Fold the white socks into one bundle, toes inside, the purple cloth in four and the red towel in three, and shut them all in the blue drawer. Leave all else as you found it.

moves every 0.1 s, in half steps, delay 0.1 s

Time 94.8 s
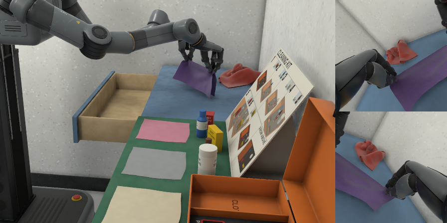C521 R555607642522597513583475549000t516536625i524550625m506548624r486543556e447569580 L531607683523597513417526451000t517463624i524449625m506452624r486457556e427600708

R534512520514488478500 L514512510512488481500
R515524505514494478500 L506526504514494480500
R487532488510498481500 L483532489513498483500
R467532473509500484500 L464534477510500486500
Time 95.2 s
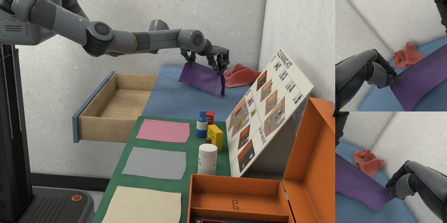C521 R559611644534591523576459551000t516536625i524550625m506548624r486543556e445572581 L532611684534591524425542449000t517463624i524449625m506452624r486457556e425601708

R451534464508500487500 L450536467507502489500e461516509
R446536462507500489500 L445536464506502492500
R446540462506500494500 L444540467504500494500
R449542463503500497500 L446544468
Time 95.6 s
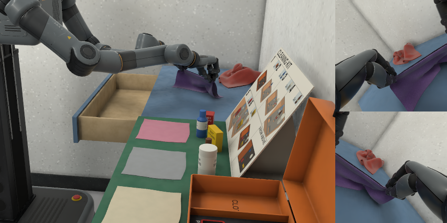C521 R548618637541587528572451548000t516536625i524550625m506548624r486543556e433587569 L521619676541587527428550452000t517463624i524449625m506452624r486457556e416605709

R451544464 L449546469
R451542464 L451544469500500500500
R452536466 L451538469
R454532465 L449532469
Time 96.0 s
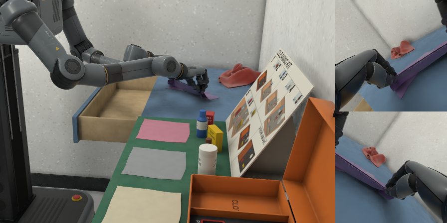C521 R537627630541587528572450548000t516536625i524550625m506548624r486543556e422595562 L511628669542586528428550452000t517463624i524449625m506452624r486457556e409608707

R456526467 L454526472501500502500
R460520472 L459522474e483504495
R471514478 L471516483
R483508487 L482510491
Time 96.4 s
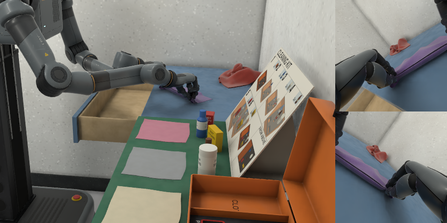C521 R529632624541587528572450548000t516536625i524550625m506548624r486543556e414598556 L502632663542586528428550452000t517463624i524449625m506452624r486457556e405609705

R494504494 L490506497
R501502496
hold
hold
R504488501 L504490505
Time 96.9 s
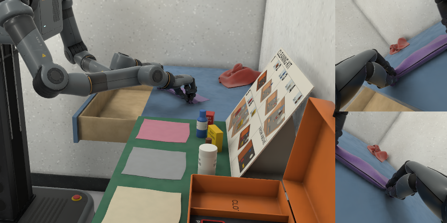C521 R528632623541587528572450548000t516536625i524550625m506548624r486543556e413598556 L501632663542586528428550452000t517463624i524449625m506452624r486457556e404609705

R510472505e516488492 L509476507
R520450510498500501500e529478492 L517452513499500504500
R526432514497500503500e540474499 L526432519498500505500
R535420522497500503500 L535424526498500505500
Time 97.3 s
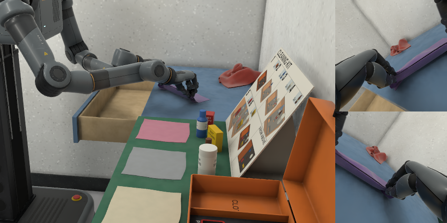C521 R531624625541587528572451549000t516536625i524550625m506548624r486543556e419594555 L504625664541587527428549451000t517463624i524449625m506452624r486457556e407608705

R543422527497500503500 L543424532498500505500
R554432534497500503500 L554432538498500505500
R563442539497500503500 L561442542e548480509
R566452543497500503500 L565452545499500503500
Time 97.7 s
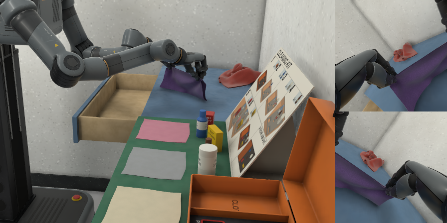C521 R541609632538589526574454550000t516536625i524550625m506548624r486543556e432585561 L514609671538589525426546450000t517463624i524449625m506452624r486457556e417605705

R563464541 L563462546
R560476538 L558476543
R555488536501500497500 L552490539
R549498531 L547498537501502497500
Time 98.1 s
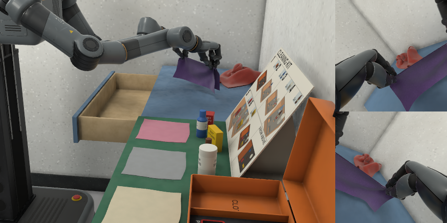C521 R554602641537590525574455550000t516536625i524550625m506548624r486543556e443575573 L528603681537590525426545450000t517463624i524449625m506452624r486457556e424602707

R543502525501500496500 L541500532503500497500
R534502518 L532502525
R522502509501502497500 L518502515501500497500
L509498507
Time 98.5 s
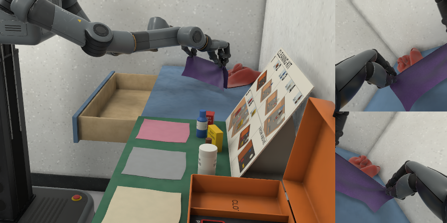C521 R563603647538589526573454550000t516536625i524550625m506548624r486543556e447568583 L536603686538589526427546450000t517463624i524449625m506452624r486457556e427600708

Rt506538482
R501500497
L499500503
hold
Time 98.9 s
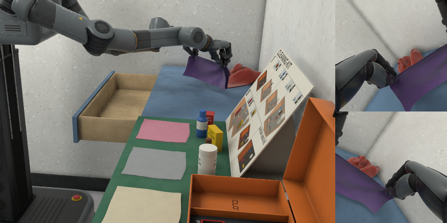C521 R563603647539588527573453549000t516536625i524550625m506548624r486543556e447568584 L536603687539588526427547450000t517463624i524449625m506452624r486457556e427600708

hold
hold
hold
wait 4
R506502500498500501500 L505502507499500503500
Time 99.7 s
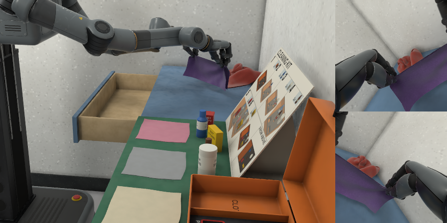C521 R563603647539588527573453549000t516536625i524550625m506548624r486543556e447568584 L536603687539588526427547450000t517463624i524449625m506452624r486457556e427600708

R515506505 L512506511
R520512510497500503500 L517512513499502503500
R519518510 L518518515498502505500
R507520502 L505522509499500503500
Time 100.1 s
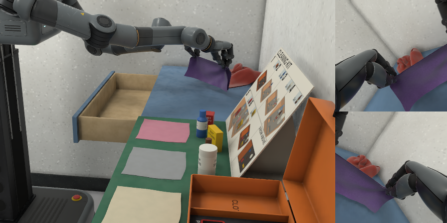C521 R566605649537589526574455550000t516536625i524550625m506548624r486543556e449560594 L539605688538589525426545450000t517463624i524449625m506452624r486457556e428599708

R492522490499500498500 L490524497e490504508
R475522477501500496500 L472522480501500497500
R460520465 L458518470503500497500
R447520459503500497500 L446518466503500497500
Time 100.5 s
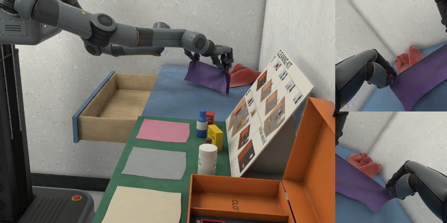C521 R563609647538589526573454550000t516536625i524550625m506548624r486543556e446570584 L536610687539589526427546450000t517463624i524449625m506452624r486457556e424601709

R443518459504500494500 L441518464503500497500
R440520457 L441522464503500497500
R443522459501500497500 L441524466
R447532459503500497500 L446532466502500499500
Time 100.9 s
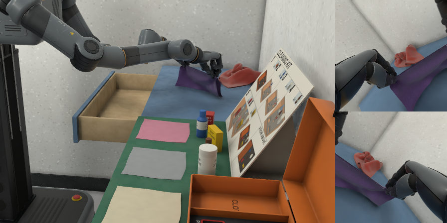C521 R551613639541587527572451549000t516536625i524550625m506548624r486543556e435585569 L524614678541587527428550451000t517463624i524449625m506452624r486457556e416605707

R453540462 L448538467502500499500
R454544465501500497500 L451544470502500499500e470510500
R457542468 L455546474502500499500
R457542468 L455544474
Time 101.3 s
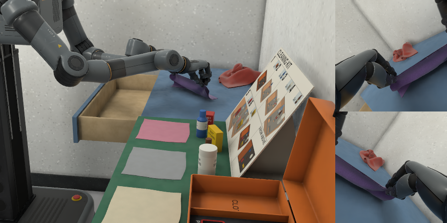C521 R540622631542586529571449548000t516536625i524550625m506548624r486543556e424593562 L513622671543586528429551452000t517463624i524449625m506452624r486457556e409608706

R457538468 L457540473
R460534470498500501500 L459534474499500503500
R465528472 L462530477
R474520480499500503500 L471522483
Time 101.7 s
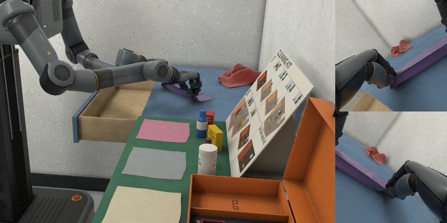C521 R531630625542586528571449548000t516536625i524550625m506548624r486543556e415598557 L504630665543586528429551452000t517463624i524449625m506452624r486457556e404609704

R485514486 L481514490499500504500
R493508492 L490510497
hold
hold
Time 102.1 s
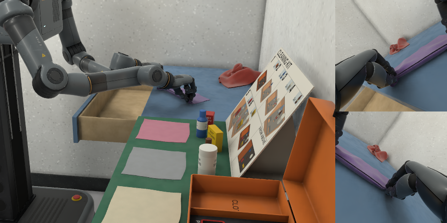C521 R527632623541587528572450548000t516536625i524550625m506548624r486543556e413598555 L501632663542587528428550452000t517463624i524449625m506452624r486457556e403610704

hold
R501490497 L498494501
R501480497 L498482501
R499464496 L498466501
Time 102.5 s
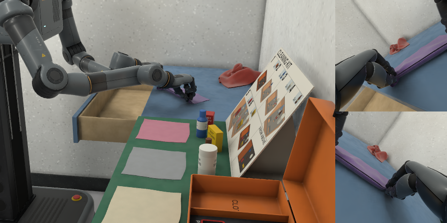C521 R527630623541587528572450548000t516536625i524550625m506548624r486543556e413598554 L501630662541587528428550451000t517463624i524449625m506452624r486457556e403610703

R499454496 L498456501e510498503
R499460496 L498462501
R501474497 L498476501
R501486497 L499488503
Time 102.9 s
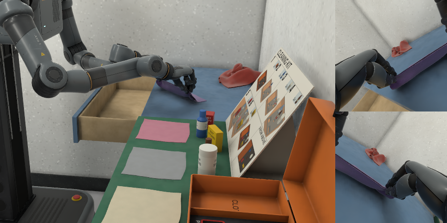C521 R527622623541587528572450548000t516536625i524550625m506548624r486543556e414596552 L500623662541587528428550452000t517463624i524449625m506452624r486457556e404610703

L499496503
hold
hold
R500504494 L499504498
R499510490 L497508492
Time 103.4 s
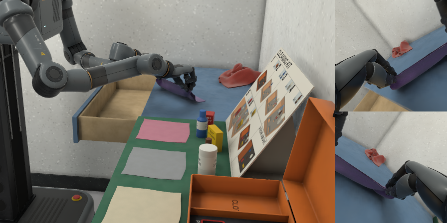C521 R527622623541587528572450548000t516536625i524550625m506548624r486543556e414596552 L500623662541587528428550452000t517463624i524449625m506452624r486457556e404610703

R496516482 L495514485
R493522475 L491522480
R489526474 L488528479
R488528477 L485530482500500500500
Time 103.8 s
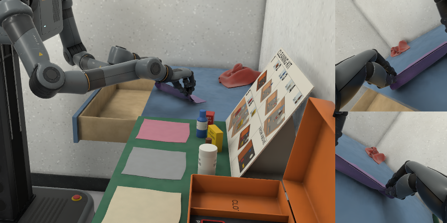C521 R525626618541587528572450548000t516536625i524550625m506548624r486543556e411596549 L499627658541587528428550451000t517463624i524449625m506452624r486457556e404610701

R487528481 L485528486
R486526486 L486526490
R490520491 L489520493
R494512494 L490514497
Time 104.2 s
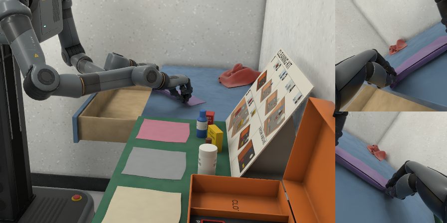C521 R522631616541587528572450548000t516536625i524550625m506548624r486543556e408597548 L496632655542586528429550451000t517463624i524449625m506452624r486457556e402611699

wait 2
R501502497
hold
Rt506537482 Lt505466484i498520491m500513492
R501500497t504524489i500494497m500496495r500499502 Lt503478490i499509496m500503496r500501502
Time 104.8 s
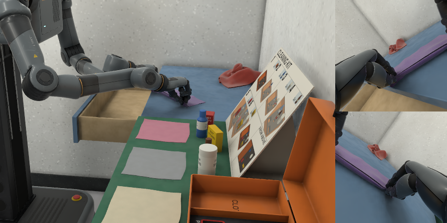C521 R522632615541587528572450548000t516536625i524550625m506548624r486543556e407598548 L495632655542586528428550451000t517463624i524449625m506452624r486457556e401611699

R501498496t501498498i501514502m500516500r500499505 Lt500504499i501487502m500484501r500501505
R501498496498500501500t501478500i502525501m500528501r500497508 L498500501499500503500t500523500i502476501m500471502r500502509
R499496498t501473500i503528499m500525501r500499506 L498498501499500504500t499527500i503473499m500474501r500501508
R498494501499500503500t500478500i502520499m500519500r500499505 L499494498t500522500m500481500
